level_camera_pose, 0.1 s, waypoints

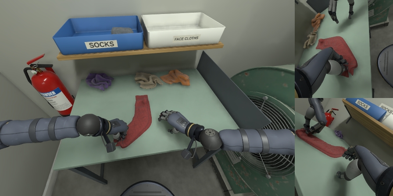R 90 542 296, -31 88 34, -60 -47 65, 56, tips 15 11 124, 21 82 125, 4 82 125, -12 83 122, -27 85 109. L -128 567 238, -10 99 -9, -73 -14 -67, 0, tips 15 -39 125, 22 -51 126, 3 -49 124, -13 -47 122, -28 -49 109. Base. Head 0 49. Camera 1400, 0 75 66, 100 0 0
R522635324469588534440453565056t500500500i500500500m500500500r500500500l500500500 L468642309490599491427486433000t500500500i500500500m500500500r500500500l500500500 B500500500 E500500

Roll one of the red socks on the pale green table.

L471638312472592474432461437000t505460478i496523489m501509495r500499500l500499500 E501499
